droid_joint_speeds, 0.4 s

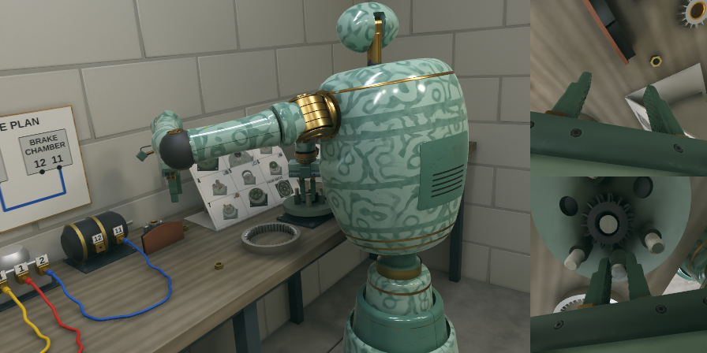R joints 83 -2 -95 108 -143 111 118, 300 79 83, 1 -1 -100, -70 -72 -1, 19. L joints 72 76 -62 99 121 -113 -62, 453 460 154, 1 0 -100, 86 -51 1, 66. Torso joints 303. Base. Camera -778 899 557, 82 -50 -28, -54 -83 -9

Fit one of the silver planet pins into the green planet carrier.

[0.07, 0.00, 0.05, 0.04, 0.04, 0.05, 0.00, 0.56, 0.01, -0.22, 0.05, -0.70, -0.12, 0.00, -0.30, 0.60, 0.000, 0.000, 0.000, 0.000]
